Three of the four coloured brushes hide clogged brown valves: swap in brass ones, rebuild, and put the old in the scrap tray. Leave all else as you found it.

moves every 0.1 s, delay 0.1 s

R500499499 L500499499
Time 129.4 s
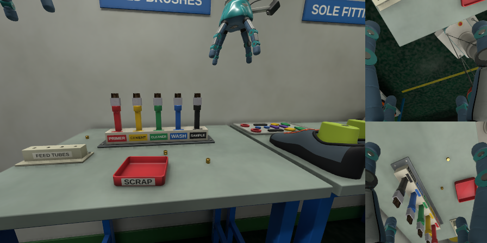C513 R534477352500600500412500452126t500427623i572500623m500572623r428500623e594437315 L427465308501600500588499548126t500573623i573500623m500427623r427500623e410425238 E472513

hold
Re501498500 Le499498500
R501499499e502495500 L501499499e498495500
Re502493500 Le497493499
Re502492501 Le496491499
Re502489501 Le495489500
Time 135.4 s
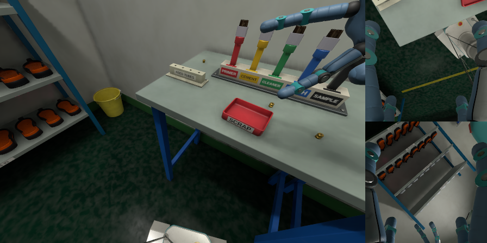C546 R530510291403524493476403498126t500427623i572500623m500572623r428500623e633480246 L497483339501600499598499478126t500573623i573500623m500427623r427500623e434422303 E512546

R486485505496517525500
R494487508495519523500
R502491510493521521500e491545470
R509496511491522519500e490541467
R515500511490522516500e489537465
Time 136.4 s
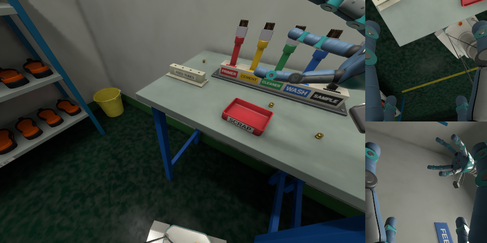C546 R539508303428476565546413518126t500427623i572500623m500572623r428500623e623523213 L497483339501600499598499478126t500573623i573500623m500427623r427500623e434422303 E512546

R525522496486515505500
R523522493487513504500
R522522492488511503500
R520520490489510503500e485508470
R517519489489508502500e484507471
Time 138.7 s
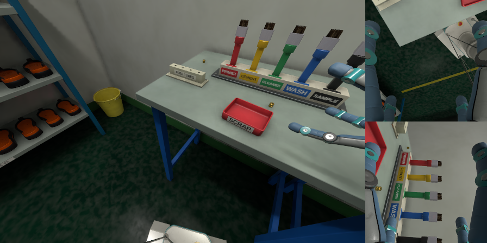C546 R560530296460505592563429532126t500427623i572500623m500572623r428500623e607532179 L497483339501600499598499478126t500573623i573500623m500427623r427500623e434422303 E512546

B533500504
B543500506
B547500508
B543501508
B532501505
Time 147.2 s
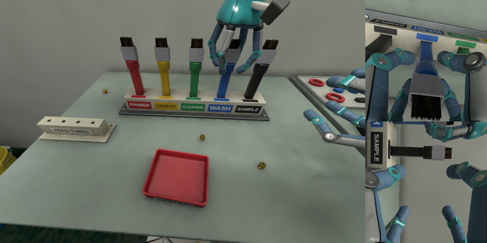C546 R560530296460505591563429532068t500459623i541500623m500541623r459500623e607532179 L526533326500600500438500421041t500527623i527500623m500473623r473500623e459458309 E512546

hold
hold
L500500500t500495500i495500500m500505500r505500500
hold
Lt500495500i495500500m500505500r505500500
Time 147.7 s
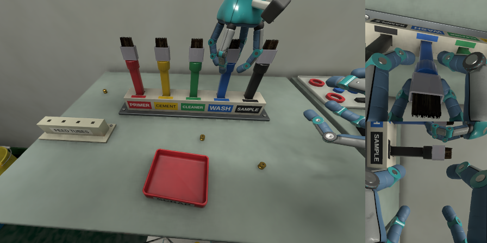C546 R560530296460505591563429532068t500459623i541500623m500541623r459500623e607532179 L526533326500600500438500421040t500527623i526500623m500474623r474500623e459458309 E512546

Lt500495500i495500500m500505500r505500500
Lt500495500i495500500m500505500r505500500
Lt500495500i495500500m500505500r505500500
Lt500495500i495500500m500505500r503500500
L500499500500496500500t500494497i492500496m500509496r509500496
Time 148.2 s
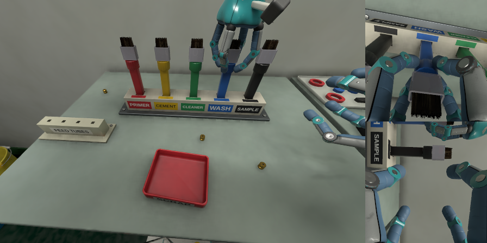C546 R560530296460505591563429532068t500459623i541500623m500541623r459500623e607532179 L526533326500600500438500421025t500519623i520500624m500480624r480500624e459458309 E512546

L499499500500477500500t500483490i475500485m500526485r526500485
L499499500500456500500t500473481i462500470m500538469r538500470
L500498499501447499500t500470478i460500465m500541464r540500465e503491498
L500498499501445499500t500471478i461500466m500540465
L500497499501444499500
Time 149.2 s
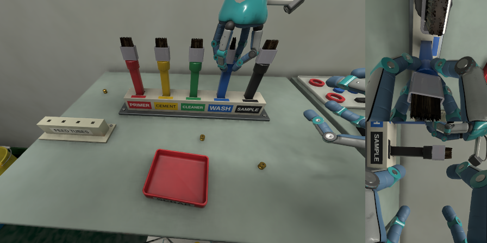C546 R560531296460505591563429532068t500459623i541500623m500541623r459500623e607532179 L527533326500600500580500440020t500516622i517500622m500482623r483500622e461453308 E512546

L500498499501444500500e506489495
L500498499501445499500
L500498499501445499500
L499498500500445499500
L500498500500444500500
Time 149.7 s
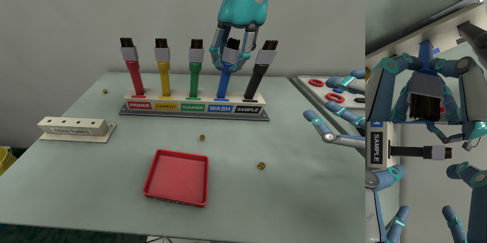C546 R560531296460505591563429532068t500459623i541500623m500541623r459500623e607532179 L526533326500600500593500538020t500516622i517500622m500482623r483500622e463449306 E512546

L500498499501444500500
L500498499501445500500
L499498499501444499500e508489493
L500498500501445499500
L500498499500444500500
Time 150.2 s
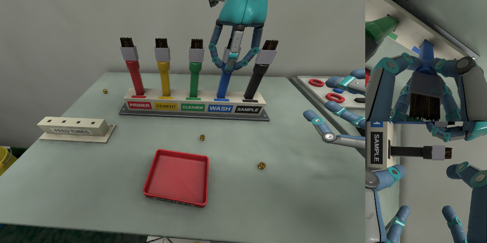C546 R560531296460505591563429532068t500459623i541500623m500541623r459500623e607532179 L526533326500600500514500599020t500516622i517500622m500482623r483500622e467444303 E512546

L500498499500444500500
L500498500501444500500
L499498500501444499500e507495495
L500498499501447499500
L499498499500467500500
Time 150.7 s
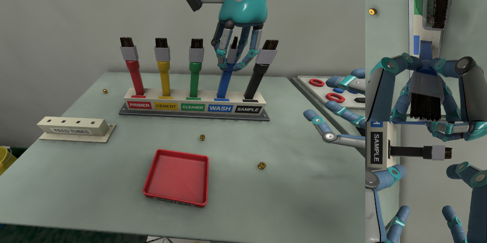C546 R560531296460505591563429532068t500459623i541500623m500541623r459500623e607532179 L527533327500600500421500562020t500516622i517500622m500482623r483500622e471440299 E512546

hold
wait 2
L500499499500500500500t500485492i477499487m500524486r523499487
Lt500501500i499500500m500501500r501500500
Lt500501500i501500500m500499500r499500500
Lt500502500i502500500m500498500r498500500
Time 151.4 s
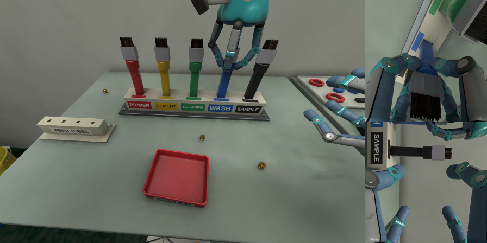C546 R560530296460505591563429532068t500459623i541500623m500541623r459500623e607532179 L526532326500600500407500536022t500517622i518500623m500482623r482500623e472439298 E512546

Lt500503499i503500499m500497499r497500499
Lt500504500i504500500m500496500r496500500
Lt500505500i504500500m500496500r496500500
hold
L500498500500513500500
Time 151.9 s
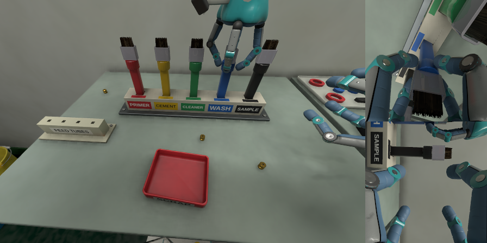C546 R560530296460505591563429532068t500459623i541500623m500541623r459500623e607532179 L526533326500600500407500537032t500522622i523500623m500477623r477500623e472439298 E512546

L500498500500535500500i501500500
L499499500500550500500t500500501
L499499499500554501500t500500501
L500499499500555501500
L500499499499555501500
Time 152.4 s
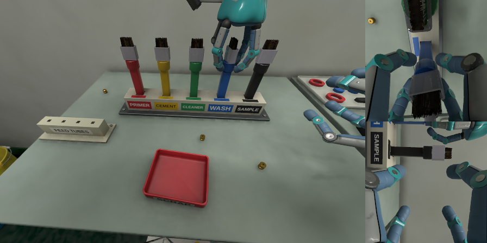C546 R560530296460505591563429532068t500459623i541500623m500541623r459500623e607532179 L526532326500600500448500586036t500524623i524500623m500475623r476500623e469442301 E512546

L500499499499556501500
L500499500499556500500
L500499500500555500500
L499499499500555500500
L499499499499556501500
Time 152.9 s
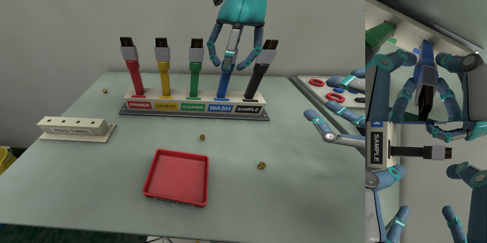C546 R560530296460505591563429532068t500459623i541500623m500541623r459500623e607532179 L527532327500600500547500588036t500524623i524500623m500475623r475500623e465447305 E512546

L500499500499556501500
L500499499500556500500
L500498499500556500500
L500499499499555501500
L500499499499556501500
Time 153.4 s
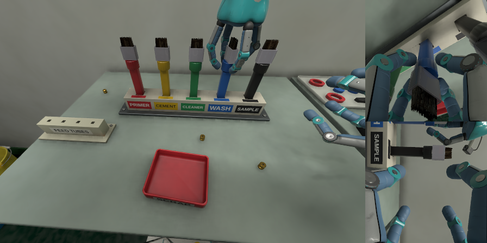C546 R560530296460505591563429532068t500459623i541500623m500541623r459500623e607532179 L526532326500600500600500503036t500524623i524500623m500475623r475500623e462452307 E512546

L500499499499556500500
L499498500500556500500e497503502
L500499499500555500500
L500499499500555501500
L500499499499556501500
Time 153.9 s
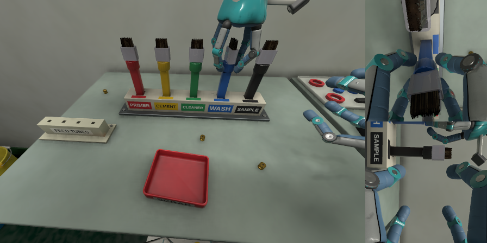C546 R560531296460505592563429532068t500459623i541500623m500541623r459500623e607532179 L526533326500600500554500416036t500524623i524500623m500475623r475500623e460455309 E512546

L500499500499557501500
L500499500499544500500
L500499499500520500500
L500498499500505500500
hold
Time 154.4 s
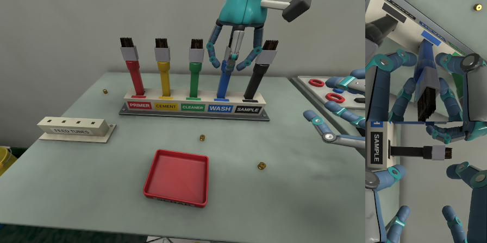C546 R560531296460505591563429532068t500459623i541500623m500541623r459500623e607532179 L526533326500600500476500403036t500524623i524500623m500475623r475500623e459458309 E512546

hold
L500499500500499500500t500494500i495500500m500505500r504500500
L500500500500498500500
L500500499500497500500t500494500m500505500r504500500
L500499499500493500500t500494500i495500500m500505500r505500500
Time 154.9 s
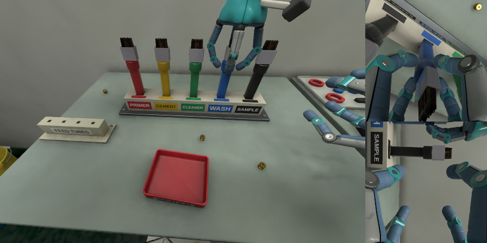C546 R560531296460505591563429532068t500459623i541500623m500541623r459500623e607532179 L527533327500600500476500403029t500520624i522500623m500478623r478500623e459458309 E512546

L500498499501475500500t500494500i495500500m500505500
L500498499501455500500t500499499i495500500m500501500r500500501
L500499499501446499500t500487493i483500492m500518491r517500492e503492498
L499499500501444499500t500476484i469500478m500534477r532500478
L499498500501444499500t500472481i464500471m500538470r537500471
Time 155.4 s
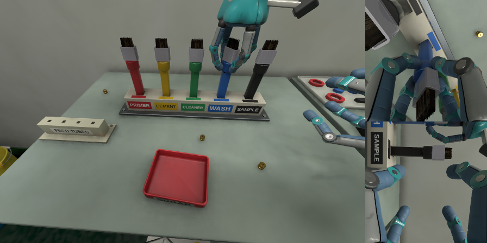C546 R560530296460505591563429532068t500459623i541500623m500541623r459500623e607532179 L527533326500600500532500405023t500517623i518500624m500480624r480500624e460456309 E512546

L499498500500444499500m500538470
L500498499500444499500m500539468
L500498499501444500500i465500471m500540468r536500472
L500498499501444500500t500474481m500540467r536500471
L500498499501444499500i464499470m500541466e504489496
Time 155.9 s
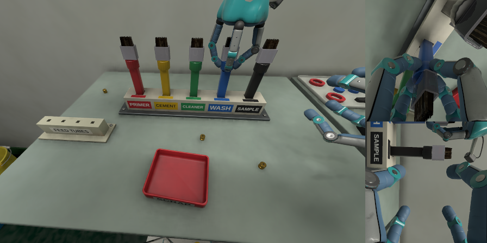C546 R560530296460505591563429532068t500459623i541500623m500541623r459500623e607532179 L526532327500600500598500481020t500514622i516500622m500480623r482500622e461453308 E512546

L500498499500445499500t500473480i464499469m500541465r537499469
L500498499500444499500i463499468m500542464r538499469
L500498500501444500500t500473479i463499467m500542463r538499468
L500498500501444500500
L500498499501444499500
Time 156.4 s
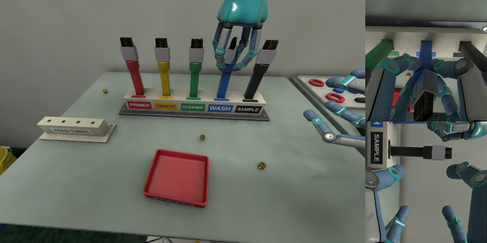C546 R560531296460505591563429532068t500459623i541500623m500541623r459500623e607532179 L527532326500600500566500575020t500514622i516500622m500480623r482500622e464448306 E512546

L500498499501444499500
L500498499500445500500e508491493
L500498500500444500500t500473480i463499467m500542464r538499468
L500498500501444499500i463499467r538499468
L500498499501444499500i463498467r538498468
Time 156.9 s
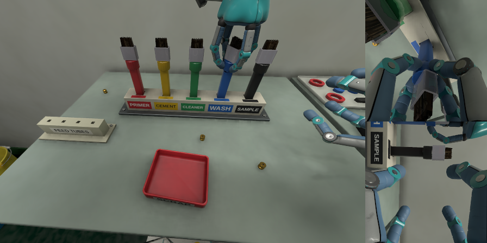C546 R560531296460505591563429532068t500459623i541500623m500541623r459500623e607532179 L527532326500600500469500595020t500514622i516500622m500480623r482500622e467444303 E512546

L499498499501444500500i463498468r538498468
L499498500501448500500i463498468r538498468
L500498500500468500500i463498468r538498468
L500498499500489500500i463498468r538498468
Lt500473481i463498467m500542463r538498468
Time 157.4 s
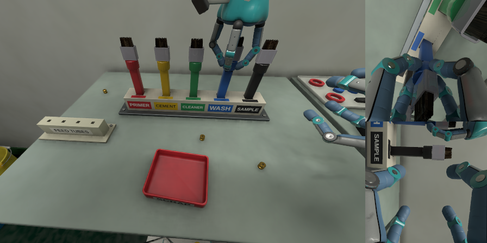C546 R560530296460505591563429532068t500459623i541500623m500541623r459500623e607532179 L527532327500600500406500534020t500514622i516500622m500480623r482500622e471440299 E512546

L499498499500500500500i463498467r538498468
Lt500479487i469498478m500535475r531498478
Lt500492496i488499494m500514494r512499494
Lt500501500i501500500m500499500r499500500
Lt500502500i502500500m500498500r498500500
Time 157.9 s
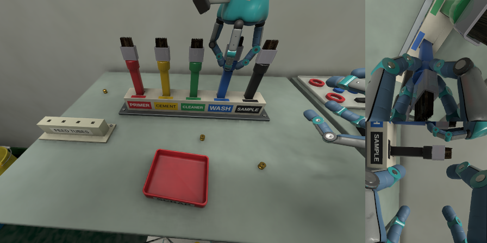C546 R560530296460505591563429532068t500459623i541500623m500541623r459500623e607532179 L526532326500600500405500532021t500514622i516500622m500480623r482500622e471440299 E512546

L500499500t500503500i502500500m500497500r498500500
Lt500503499i503500499m500497499r497500499
Lt500507500i505500500m500496500r495500500
Lm500498499
Lm500499500r498500501
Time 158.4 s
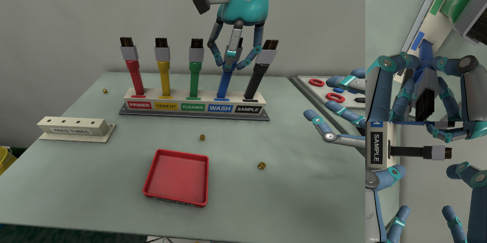C546 R560530296460505591563429532068t500459623i541500623m500541623r459500623e607532179 L526532327500600500405500533030t500520622i521500622m500476623r478500622e471440299 E512546

hold
L500499499500504500500
L500499499500523500500i501500500
L500499499500544500500
L499499499500553501500
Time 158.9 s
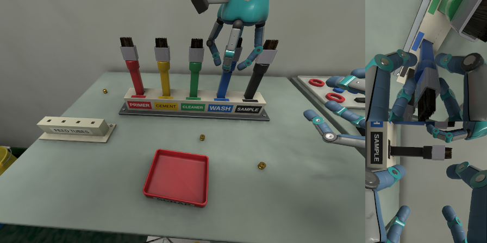C546 R560530296460505591563429532068t500459623i541500623m500541623r459500623e607532179 L527532326500600500411500546036t500524623i524500623m500475623r475500623e470440300 E512546

L499499500500555501500
L500499500499556501500
L500499499499555501500
L500499499500556500500
L500498499500556500500
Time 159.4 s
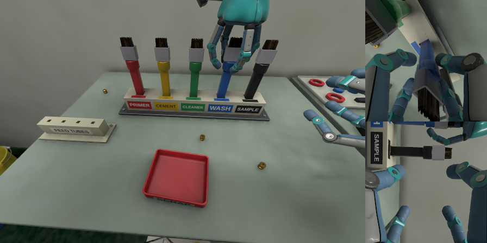C546 R560530296460505591563429532068t500459623i541500623m500541623r459500623e607532179 L526532326499600500493500600036t500524623i525500623m500475623r475500623e466445304 E512546

L500498499499555501500
L500499499499555501500e497507503
L500499500499556500500
L500499500499556500500
L499499500500556500500
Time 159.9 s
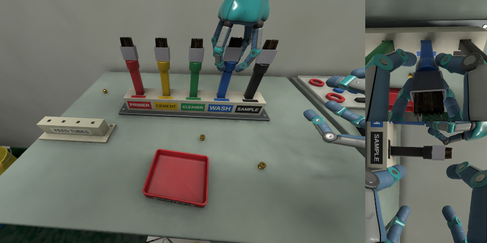C546 R560530296460505591563429532068t500459623i541500623m500541623r459500623e607532179 L527532326500600500582500557036t500524623i525500623m500475623r475500623e463449306 E512546

L499499499500556500500
L500499499500556501500
L500499499500556501500
L500499499499555501500
L500499499499555501500
